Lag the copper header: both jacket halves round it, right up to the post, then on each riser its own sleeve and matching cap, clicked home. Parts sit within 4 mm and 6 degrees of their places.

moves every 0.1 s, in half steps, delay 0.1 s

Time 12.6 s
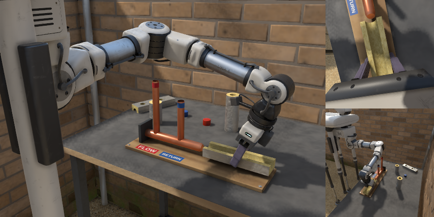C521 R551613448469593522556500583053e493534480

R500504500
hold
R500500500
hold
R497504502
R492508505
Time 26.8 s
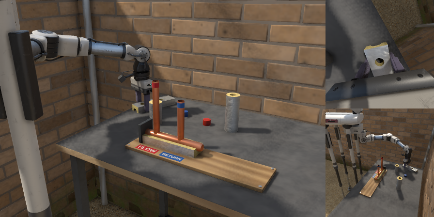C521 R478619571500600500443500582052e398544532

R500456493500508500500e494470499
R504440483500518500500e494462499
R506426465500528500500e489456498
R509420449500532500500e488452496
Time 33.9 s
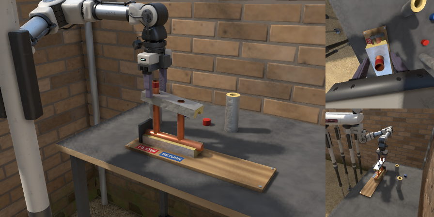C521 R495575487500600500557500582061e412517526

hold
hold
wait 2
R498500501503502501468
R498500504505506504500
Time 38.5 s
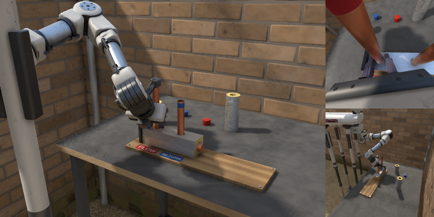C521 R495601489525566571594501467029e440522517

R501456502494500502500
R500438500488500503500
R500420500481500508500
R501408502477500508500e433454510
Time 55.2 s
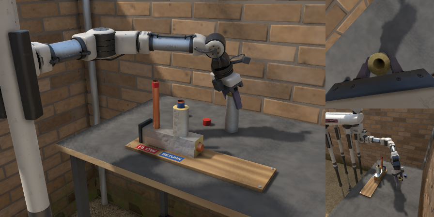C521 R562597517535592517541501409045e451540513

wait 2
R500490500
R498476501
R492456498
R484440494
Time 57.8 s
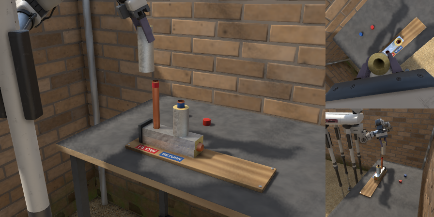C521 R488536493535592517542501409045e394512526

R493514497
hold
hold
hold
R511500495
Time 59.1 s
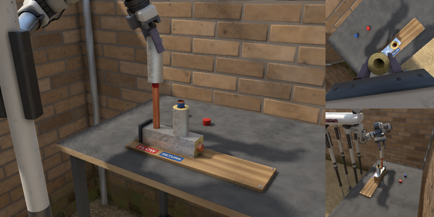C521 R496543488534592517542501409045e402512526

hold
hold
hold
R500504500500500500496
R500508500
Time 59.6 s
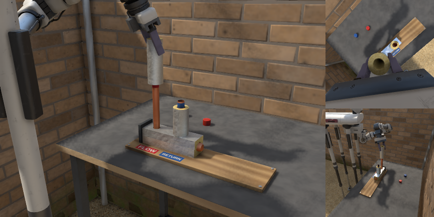C521 R496544488535592517542501409045e402512526

R500510500
R500516500
R500530500
R500546500500500500496
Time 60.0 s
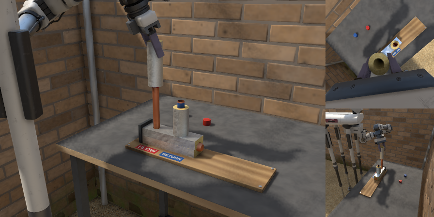C521 R496547488535592517542501409043e402513526

R500558500
R500566500e495526508
R500568500500500500506e495526508
R500568500e498528508
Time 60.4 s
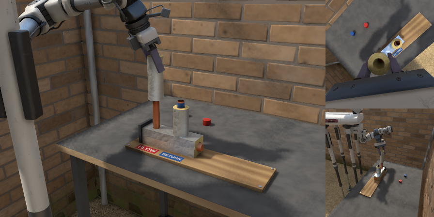C521 R496558488535592517542501409045e402518528

R500568500e498530508
R500570500e500530507
R500566500500500500506e500532507
R500560500e500528507
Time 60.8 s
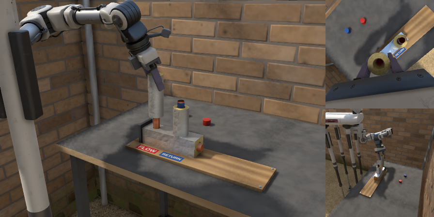C521 R496572488535592518542501409045e401524529

R500546500e501522504
R500530500e499512503
R500516500
hold
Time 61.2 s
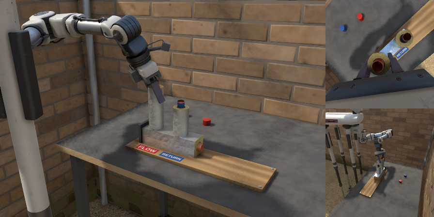C521 R496581488535592518542502409046e402528530

hold
hold
R500500500498500501521
hold
hold
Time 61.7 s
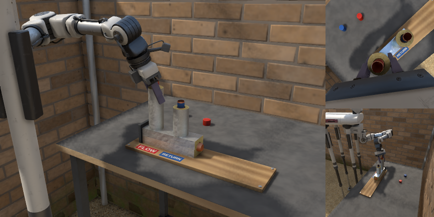C521 R496581488534592517542501409046e402529530

hold
hold
hold
hold
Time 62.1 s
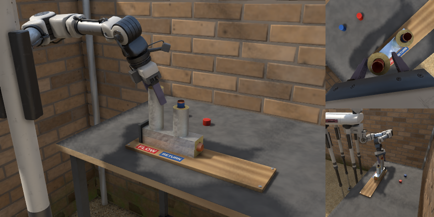C521 R496581488534592517542501409067e402529530

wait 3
R501490502
R500476500
R500456500
R501438502
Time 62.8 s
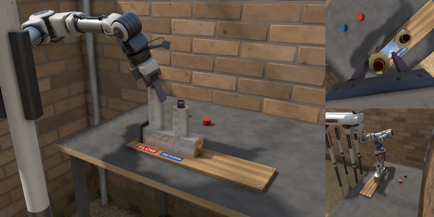C521 R496578488534592517542501409067e401528530

R505426511500498500500
R510426527500494500500e497466492
R522456555500492500500e495482496
R532494582500490500500e494504502
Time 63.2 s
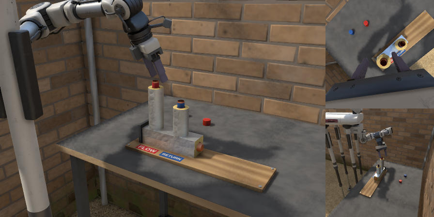C521 R498563492534592518545501411067e401522529

R538526595500490500500e499522506
R538540595502490499500e500528507
R535548590502490499500e504530507
R533552588502490499500e509532506
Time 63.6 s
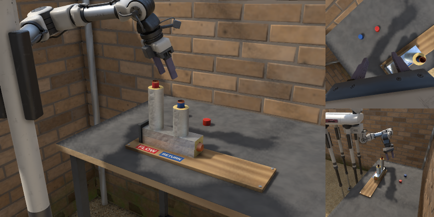C521 R505568512532592520551501414067e401525530

R534558585502490499500e513534506
R533562584502488499500e515536505
R532564582500488500500e521536503
R532564582500490500500e523538502
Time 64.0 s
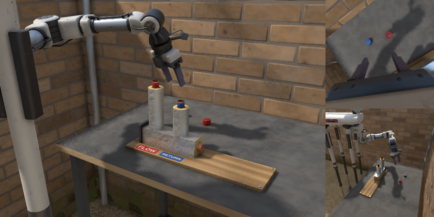C521 R512580530531592523558501418067e404532531

R531566580502490499500e524538501
R529568574502490499500e528536499
R525564565502490499500e529534498
R521558551502492499500e522534497
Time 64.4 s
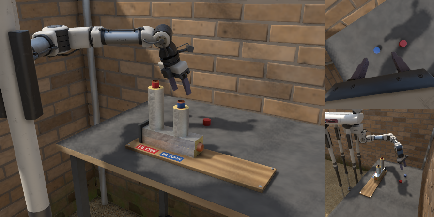C521 R518594546529592525564501423067e409539531

R514542532e513522498
R507530514500496500500
R504514507
hold
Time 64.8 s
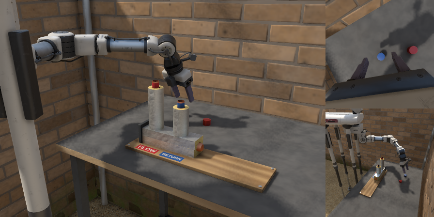C521 R520602552528592527566501425067e413544530

hold
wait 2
R500508500500500500470
R500520500
R500538500
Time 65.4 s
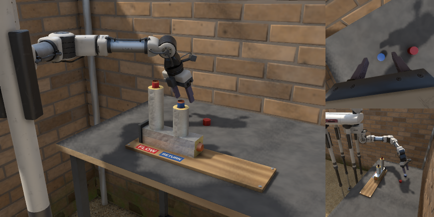C521 R521603552528592527567502425067e414545530

R498550501
R500556500
R500552500
R499540498e499516498
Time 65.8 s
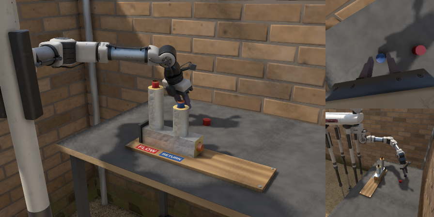C521 R520613552528592527567501425037e414550530

R500526500e502508499
R500512500e497502499
hold
hold
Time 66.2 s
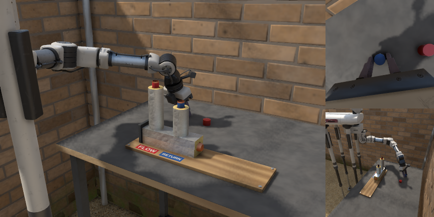C521 R520619552528592527567502425037e414553530

hold
R500500500500500500463
hold
hold
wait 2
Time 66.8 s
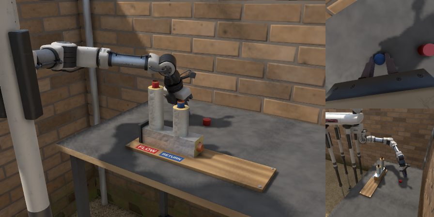C521 R520619552528592527567502425029e414553530

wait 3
R500490500
R501478497
R497458488500504500500
R495444474500506500500
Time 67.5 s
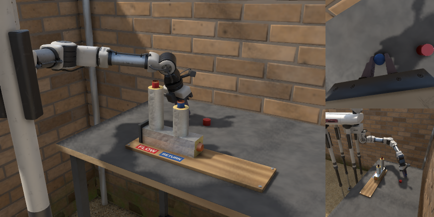C521 R520617552528592527566501425028e414552530

R492434455500508500500
R487430437500508500500e482458505
R487430425500510500500e481456503
R485434422498510501500e487462502
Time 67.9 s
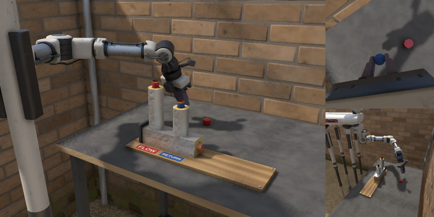C521 R519604543530592526562501422028e410545531

R485438419498510501500e488466500
R484440417500510500500e496462498
R485442414500510500500
R484444413498510501500
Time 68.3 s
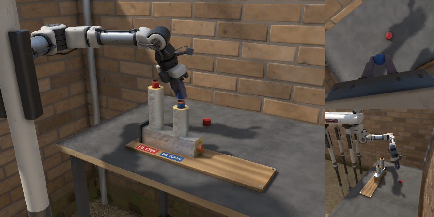C521 R516590526532592523557501418028e408537531

R483446411498510501500
R483448411500510500500
R484452410500510500500e514466493
R484458410498510501500e521468491
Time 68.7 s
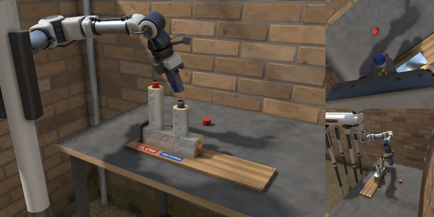C521 R512578507533592521551501414028e409531530

R485468419498508501500e521472491
R489480431498508501500
R492496451
R493506471500504500500
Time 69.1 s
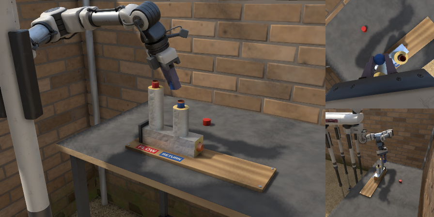C521 R509571490534592518545501411028e413525528

R497506488
hold
hold
hold
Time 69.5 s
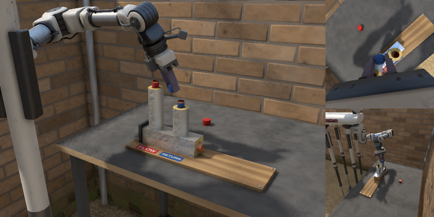C521 R508572486535592518543501410028e414525528

R505502492
R510502479
R518502462
R522504453
R521512455
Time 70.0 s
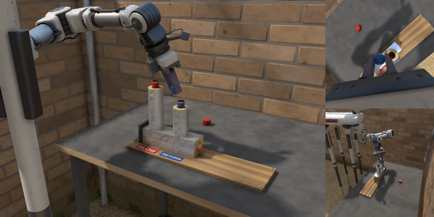C521 R510572482535592518543501410028e418525527

R515520469
R508524483
R503522493
R499522498e500504500
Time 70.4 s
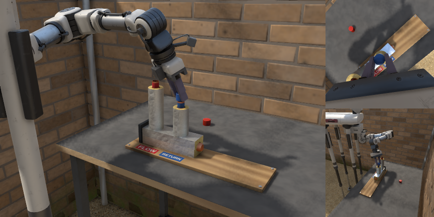C521 R514576475535592518543501410028e425526525

R500524500
R501524502
R500522500
R500522500
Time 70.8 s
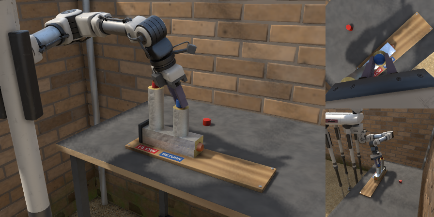C521 R514580475535592518543501410028e426527525

R500526500
R500528500
hold
hold
R501518502
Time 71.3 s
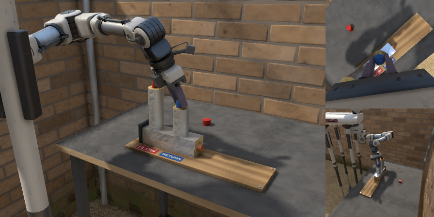C521 R514580475536591519543501410028e425528525

R500510500
R500502500
R500496500
R502494499
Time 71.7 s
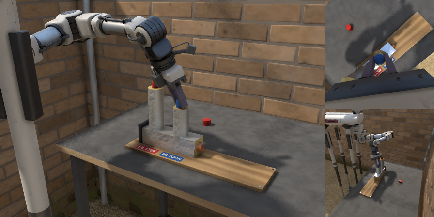C521 R514580475535592518543501410028e425528525

hold
hold
R500494500500500500521
hold
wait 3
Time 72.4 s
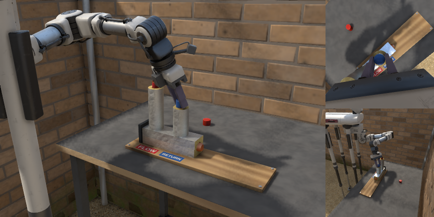C521 R514580475535592518543501410037e426527525

hold
hold
hold
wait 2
R500490500500500500503
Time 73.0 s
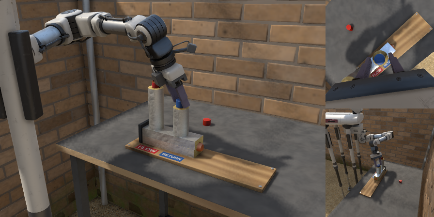C521 R514579475535592518543501410049e426527525

R501476502
R505456508
R511448521500498500500e493474497
R526470550500496500500e489490502
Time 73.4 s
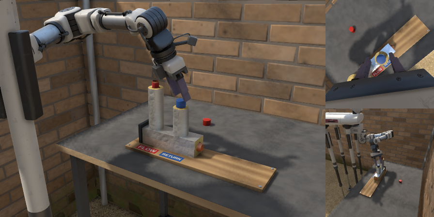C521 R514573476535592518544501410052e425525525

R538504580500496500500e487508506
R546530592500496500500
R546540592500496500500
R543546589502496499500
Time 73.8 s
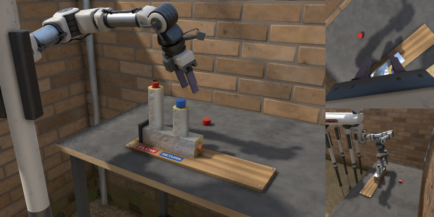C521 R522574492534592519546501411052e423526526

R542550587502496499500e505532504
R541554585502496499500e508530502
R540556584502496499500e510532501
R541560581499496498500e518538498
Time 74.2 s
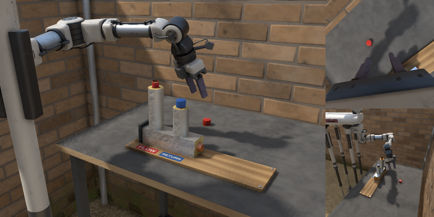C521 R531585511533592520549502413052e425533526

R539560578499494498500e521538496
R533560569e518536495
R528554554502498499500
R519542533502498499500
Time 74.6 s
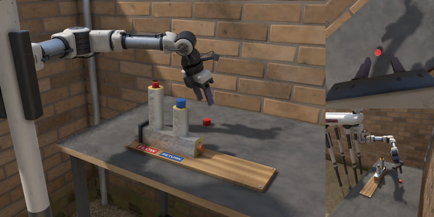C521 R538598526532592521551501414052e428541526

R511528517
R503512508
R501504502
hold
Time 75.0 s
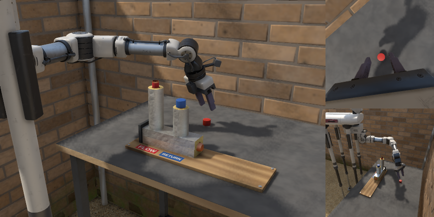C521 R540603530533592521552501415052e430544525

hold
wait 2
R500508500500500500484
R500520500
R500538500
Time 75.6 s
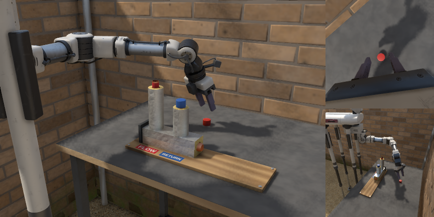C521 R540604530533592521552501415052e431545525

R500550500
R499554498
R499552498e503518498
R500540500e503512498
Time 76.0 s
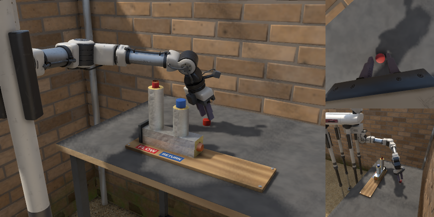C521 R540614530533592521552501415036e431550525

R500526500
hold
R498504501
hold
